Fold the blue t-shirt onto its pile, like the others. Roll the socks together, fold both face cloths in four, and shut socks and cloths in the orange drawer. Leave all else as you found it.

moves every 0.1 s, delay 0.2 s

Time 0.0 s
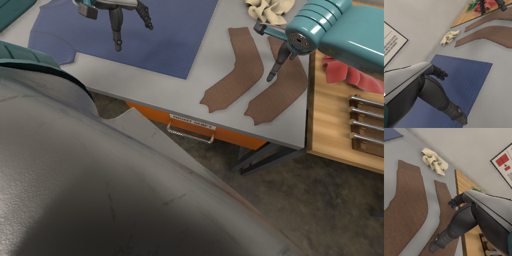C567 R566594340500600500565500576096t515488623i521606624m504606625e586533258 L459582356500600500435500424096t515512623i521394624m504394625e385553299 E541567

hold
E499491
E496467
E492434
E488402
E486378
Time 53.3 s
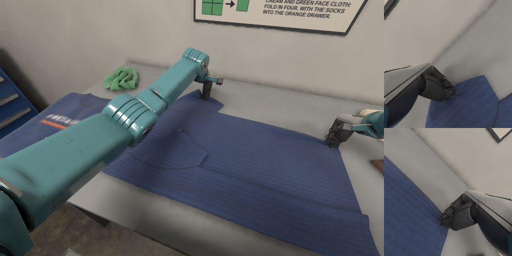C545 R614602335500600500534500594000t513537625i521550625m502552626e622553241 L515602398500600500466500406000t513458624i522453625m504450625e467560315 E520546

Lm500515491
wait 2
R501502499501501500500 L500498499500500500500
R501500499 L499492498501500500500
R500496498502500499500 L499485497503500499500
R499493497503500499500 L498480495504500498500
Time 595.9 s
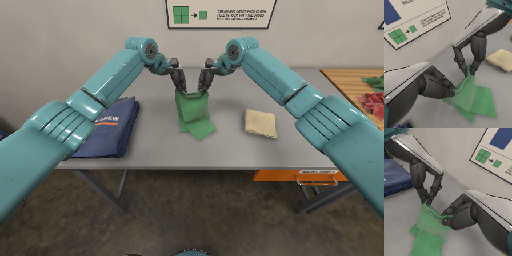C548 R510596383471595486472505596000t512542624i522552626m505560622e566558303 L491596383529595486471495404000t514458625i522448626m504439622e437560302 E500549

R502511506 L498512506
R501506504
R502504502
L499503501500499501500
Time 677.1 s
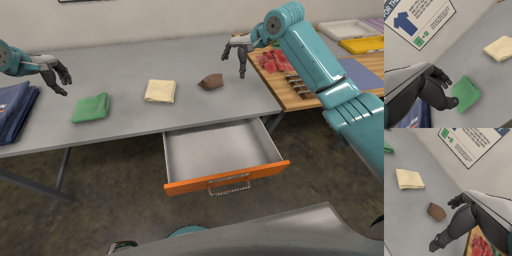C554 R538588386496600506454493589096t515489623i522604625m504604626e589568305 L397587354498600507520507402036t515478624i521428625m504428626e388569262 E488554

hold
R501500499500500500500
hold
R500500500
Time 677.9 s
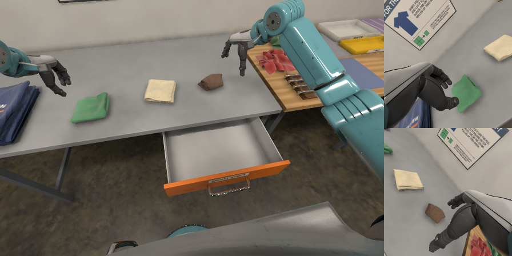C554 R538587387496600507454492589096t515489623i522604625m504604626e588567306 L397588353498600507520507402036t515478624i521428625m504428626e388569261 E488554

R500528501e499528501 L500528501499500500500e502530502
R500525500e500527502 L500525500e501527502
R500520500499500500500e500524503 L500521500e499525503
R500520500e500524504 L500521500e499525502
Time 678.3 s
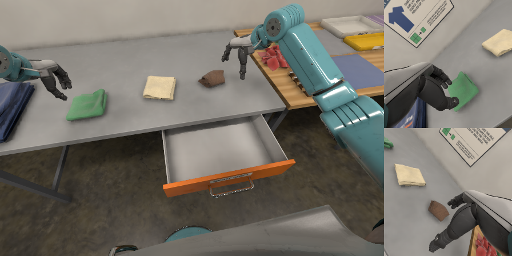C554 R539590384496600506454493589096t515489623i522604625m504604626e588571304 L398590351498600506520506402036t515478624i521428625m504428626e389572259 E488554

R500520500e501525503 L500521500e499526502
R500520500e501525503 L500520500e499526503
R500520500e501525503 L500520500e499526503
R500520500e501525503 L500520500e499525503
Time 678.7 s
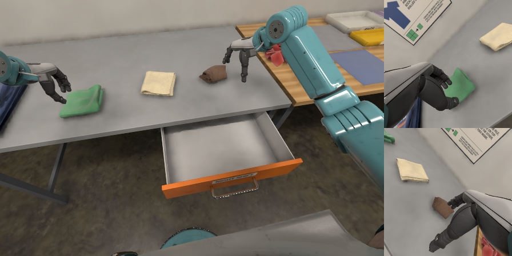C554 R539589381496600506454493589096t515489623i522604625m504604626e589572302 L398589347498600506520506402036t515478624i521428625m504428626e390574257 E488554

R500517500501500500500e502524503 L500516500e499524504
R501510499e501520505 L500510499501500500500e498521505
Le499512503
R500499499 L500499500
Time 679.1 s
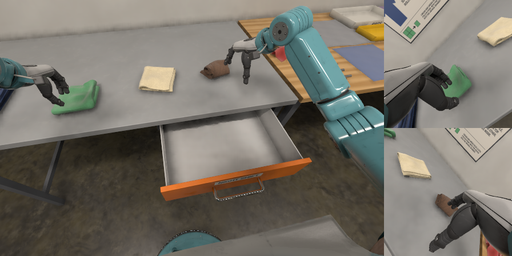C554 R540588377496600506454493589096t515489623i522604625m504604626e590572300 L399588344498600506520506402036t515478624i521428625m504428626e390574254 E488554

hold
hold
R499502501
L500501500
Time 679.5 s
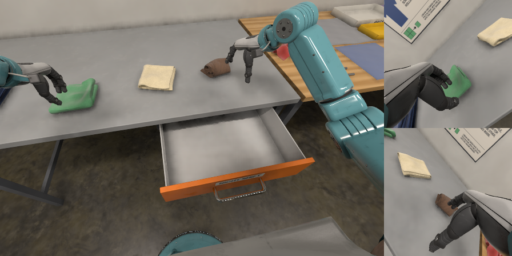C554 R540586376496600507454492589096t515489623i522604625m504604626e591573300 L399586343498600507520507402036t515478624i521428625m504428626e390575254 E488554

R500499500e500502502 L500499499e500502502
Re500506504 Le498506504
Re500509507 Le497509507
Re501510508 Le497510508
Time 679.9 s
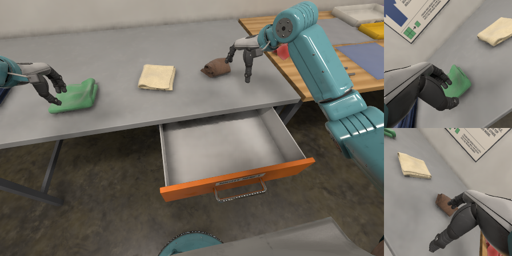C554 R540585376496600507454492588096t515489623i522604625m504604626e591573300 L399585342498600507520507402036t515478624i521428625m504428626e390575255 E488554

R500500500e501509507 L500500500e497509507
Re500507505 L500501500e498507505
Le499504503
L500500500
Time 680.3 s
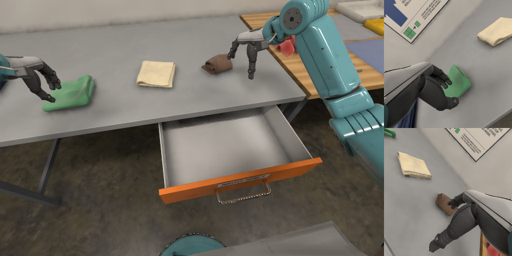C554 R541579373496600507454492589096t515489623i522604625m504604626e591571300 L400579339498600507520507402036t515478624i521428625m504428626e389573254 E488554

hold
hold
hold
R494501513m500501500
R489501527t500498499i500502499m500503499
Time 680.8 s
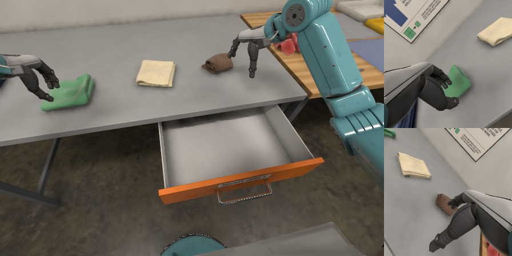C554 R541579373496600507454492589096t515489623i522604625m504604626e591571300 L400579339498600507520507402036t515478624i521428625m504428626e389573255 E488554

R483502539499501499500
R481502545499502499500
R481503543500502499500
R484504538
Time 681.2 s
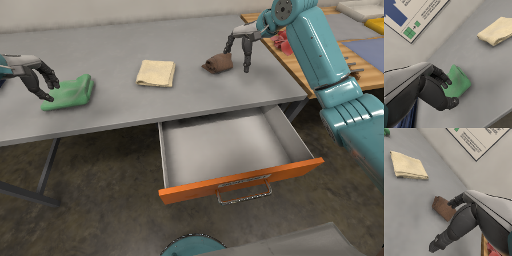C554 R537579382497600505455494589096t515488623i521603625m504606625e584567305 L400579339498600507520507402036t515478624i521428625m504428626e389573255 E488554

R486506532500502500500
R489508526500502499500
R491515520499501499500
R493522515499500499500
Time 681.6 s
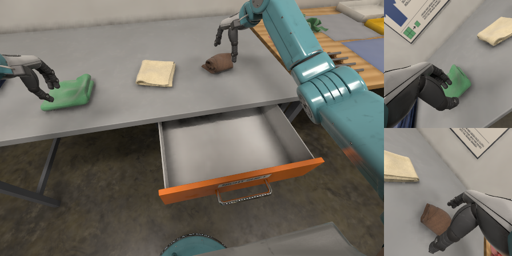C554 R530581399497600504457496590096t515487622i521602625m504607625e569557313 L400579339498600507520507402036t515478624i521428625m504428626e389573255 E488554

R496524509
R499522504500500499500
R500520501
R500519500
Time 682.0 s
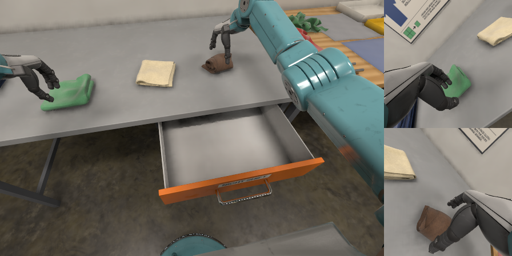C554 R527590405499600502457498590096t515487622i521602625m504607625e559551315 L400579339498600507520507402036t515478624i521428625m504428626e389573254 E488554

R500518500
R500516500499500499500
R500513500
R499508500
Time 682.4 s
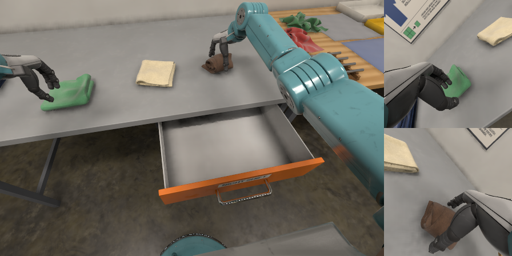C554 R527598405499600501457498590096t515487622i521602625m504607625e557553314 L400579339498600507520507402036t515478624i521428625m504428626e389573255 E488554

R500504500
hold
hold
Ri500505498
